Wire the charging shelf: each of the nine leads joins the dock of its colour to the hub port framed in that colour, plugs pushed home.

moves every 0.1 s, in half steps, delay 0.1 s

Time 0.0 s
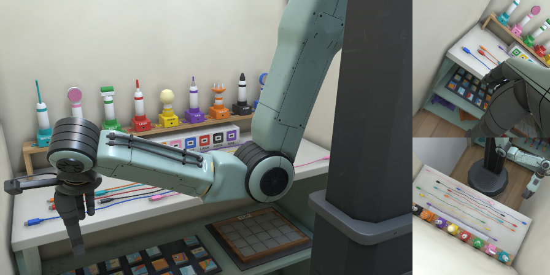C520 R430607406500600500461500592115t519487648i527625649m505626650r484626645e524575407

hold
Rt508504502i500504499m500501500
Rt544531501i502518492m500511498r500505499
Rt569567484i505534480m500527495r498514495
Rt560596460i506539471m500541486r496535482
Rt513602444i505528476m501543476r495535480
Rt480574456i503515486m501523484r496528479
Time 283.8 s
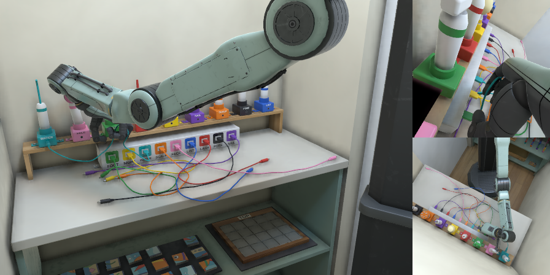C520 R419606530493599514595503532019t522530629i523584630m508553590r486549579e466557461

R499538456506482505500i500498501
R503556438507474500500i500497500
R506558435508474497500
R507548444506476495500i500499500
R508534461505480496500
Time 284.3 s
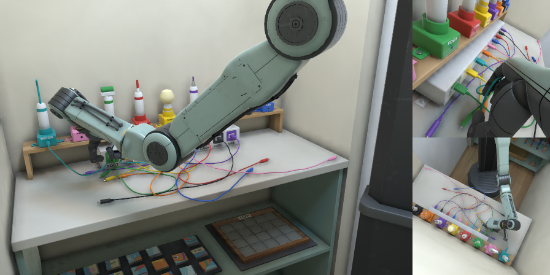C520 R419618516486597519586503551019t522529629i523583630m508553590r486549579e476578447

R507524472503486498500
R505514486
hold
hold
hold
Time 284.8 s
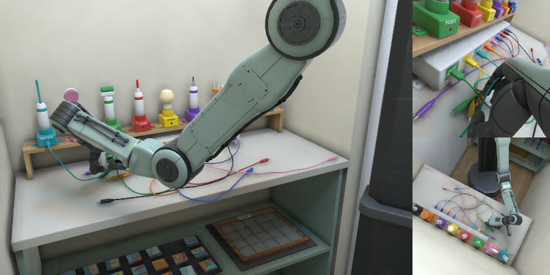C520 R420623511486597520581500558019t522530629i523583630m508553590r486549579e481585441

hold
R487508515497484502500
R474518528495468506500
R482524519495466506500
R492522503495470506500
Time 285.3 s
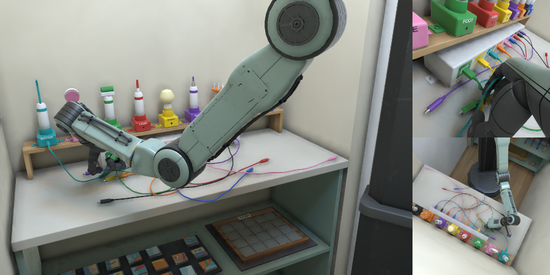C520 R416626514481597514572504570019t522530629i523583630m508553590r486549579e482585442

R499520496496482505500
R499518498500494503500
R493522510500498500500
R488522524
R493518518
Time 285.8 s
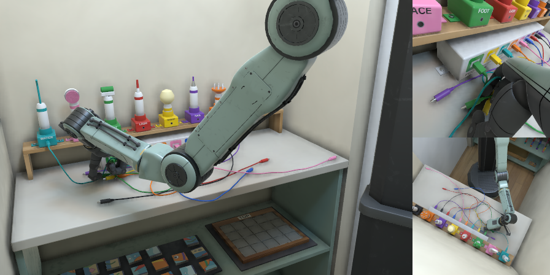C520 R415631516477597510563507577019t522530629i523583630m508553590r486549579e486588441

R496512505
R498514501i500501501
R497518500
Rt500501500i500500501
Rt500505500i500497501
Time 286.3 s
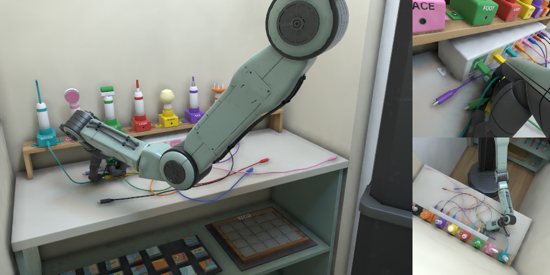C520 R414633517477597511563506577019t522530629i523582629m508553590r486549579e485587443

hold
Ri500497502
Rt500502500i500497502
Rt500502500i500500502
Rt500502500i500502501
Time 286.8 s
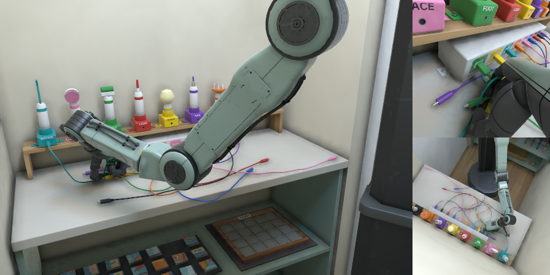C520 R414633517477597512563506577012t523534629i523579629m508553590r486549579e485587443

Rt500503500
hold
Rt499503500
Ri499502502
Rt500502499
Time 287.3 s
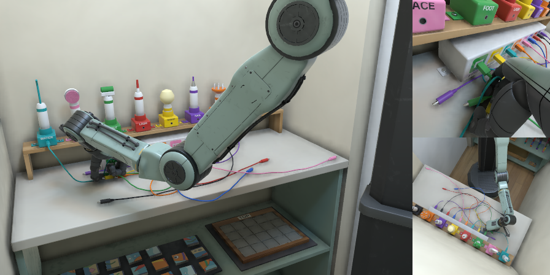C520 R414633517477597512563506577010t522538629i524580629m508553590r486549579e485587442

hold
hold
Rt500501500
hold
hold
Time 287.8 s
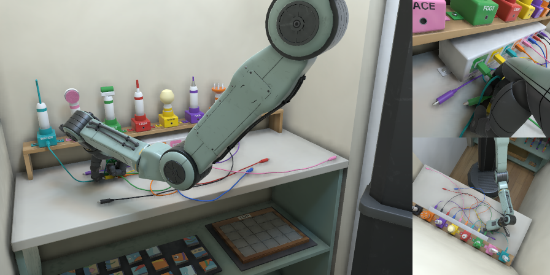C520 R414633517477597512563506577009t522539629i523581629m508553590r486549579e485587442

Rt500501500
Rt500500498i500498500
Rt502510494i502489496m500500497r500500497
Rt503519489i504481492m500499496
R499512498t503521489i504480491r500500496
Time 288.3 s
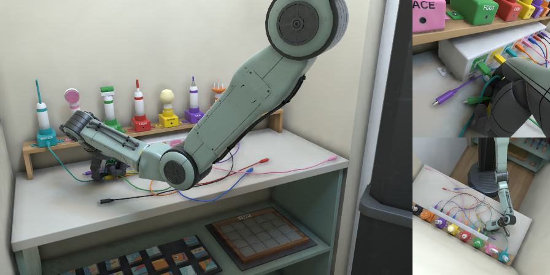C520 R414633517477597511563506577005t522541627i524578627m508553589r486549579e485587443

R499508498t502515493i502485495m500500496r500500497
R496498498t501512495i501488497m500500496r500500497
R496488495t501513494i501487497m500500496r500500497
R500482487t502515492i502485495m500500496r500501497
R505476481t503517490i503484493m500500496r500501497
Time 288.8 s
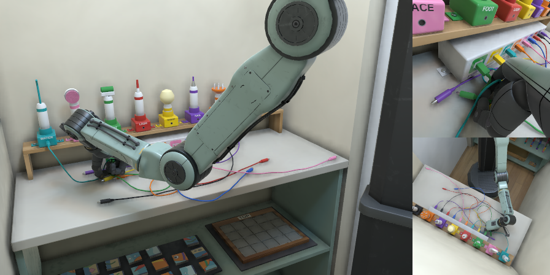C520 R414632517477597510563507577000t524553625i526566626m508552582r486549573e485588443

R506464488t503518489i503483492m500500496r500501497
R502454499t502519488i502482491m500501497r500501497
R498452507t503520487i503482490
R496458511t503517489i503485492m500501498r500501498
R496474508t502514492i502488494m500501497r500501497
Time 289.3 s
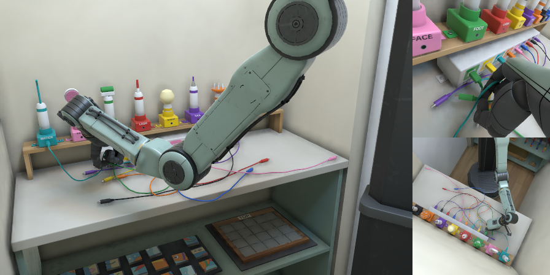C520 R415621515477597510563507577000t523553627i526565628m508553577r486551568e485587442

Rt501510495i501492497
Rt501509495i501493497m500501499r500501499
Rt501509495
Rt501510494i501491496m500500501
R500500497t502511494r500500501
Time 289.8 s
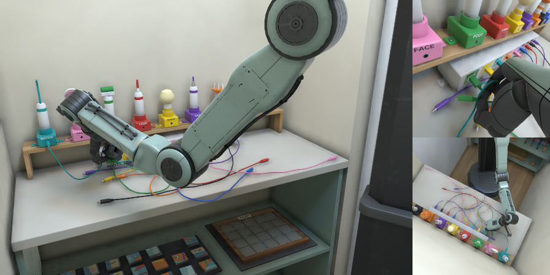C520 R415619516477597510563507577000t523552627i525565629m508554574r486552566e484586443

R501496484506496505500i502490495
R501492469514494509500t502512493m500500501
R505498448520490513500t502514492i502488494
R509506433522486516500i502488493
R513522425520484520500t503516490i503485492
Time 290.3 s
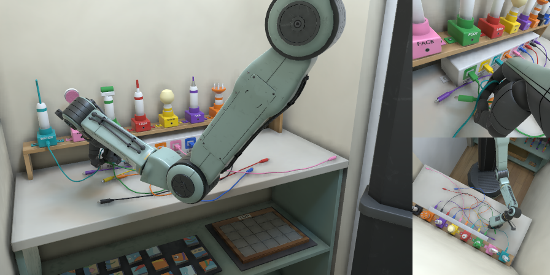C520 R415618508469593519558503582000t523552628i525565629m508554575r486552567e490592436

R512538427515484519500t503518487i502483489
R509552453509490511500t503519487i499482489
R504558482504496505500t505520487i503481488r500500501
R501550494t506520486m500500501
R500536497
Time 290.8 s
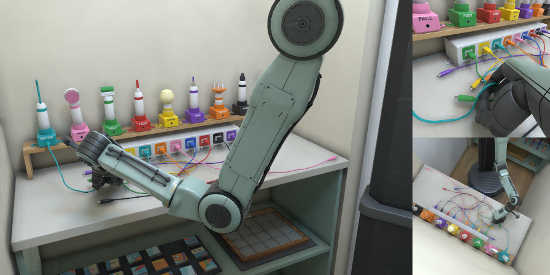C520 R417630495457587525549500587000t520553627i525565629m508554576r486552567e507603424

R500518500t504512491i502488492m500499504r500498503
Rt503495500i500502499m500498508r500497508
Rt501483502i497512501m500500509r500499508
Rt500480503i495514502m500500507r500499507
Rt500484502i496512502m499500506r500499505
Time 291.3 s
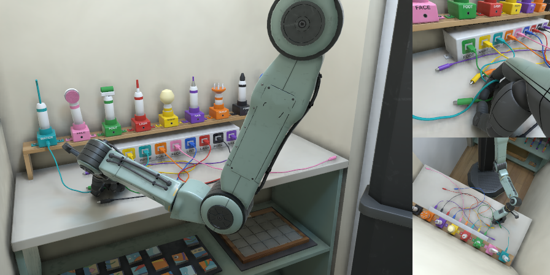C520 R417633495457587524549500587000t522548627i526568629m508552583r486549575e508604423

Rt500490501i499504501
Rt500494500
Ri500499500m500500501
Rt500503499i501497499m501500500r500500499
Rt500509497i501493497m501500496r500500496
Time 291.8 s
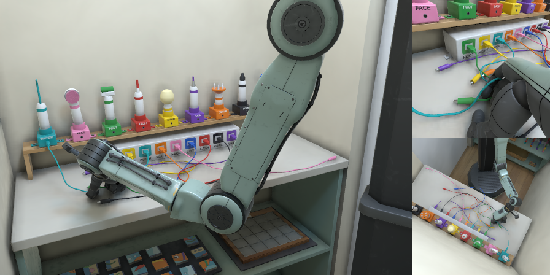C520 R417633495457587524549500587016t523530629i523579631m508552589r486548580e508604423

Rt500510497i501493497
Rt500508498i501494498m500500496r500500496
Rt500497502i499505502m499500504r500500503
Ri498508504m499501506
Ri498509503m499501506r500500504
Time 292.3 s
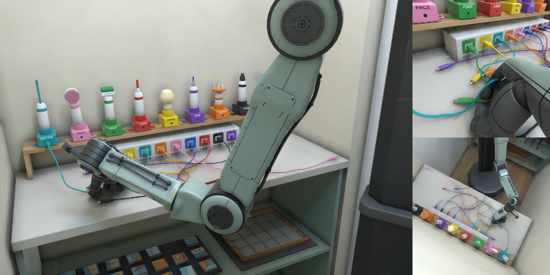C520 R417633495457587524549500587003t523540627i524573628m508552586r486548576e508604423

Ri499505502m500501503
hold
hold
R500486500t499503500i500497500m500500499
R500468500500498500500t500502499i501497498m500499498
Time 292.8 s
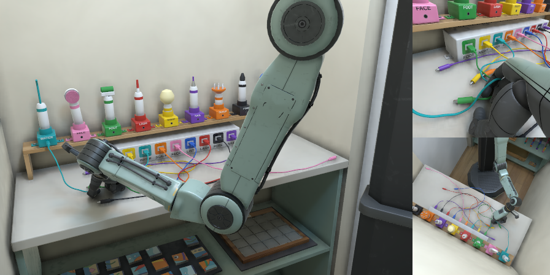C520 R417633495457587525549500587012t523535628i523580631m508553592r486548580e508604423

R500458503498492494500t501509497i502489495m500499496r500500498
R502456506495484486500t502516493i503484492m500499496r500500496
R500468507491472479500t500499501i500499501m500501500r500500501
R500486507491464475500t500498501i500500501m500501501r500500501
R500494507493466478500t498491504i498508505m500501503r500500503
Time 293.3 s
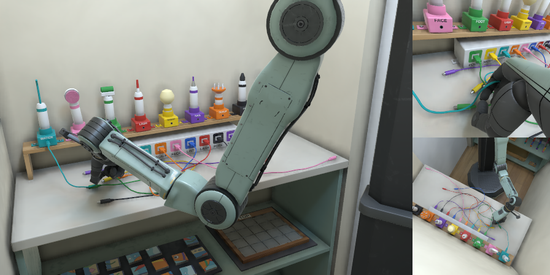C520 R417623496465593514534499594000t523544626i525571628m508552588r486548578e505602426

R500496507494472482500t499495502i498506503m500500502r500500501
R501498504496478488500m500500502
R501500502498484491500i499503502
hold
Ri500501500
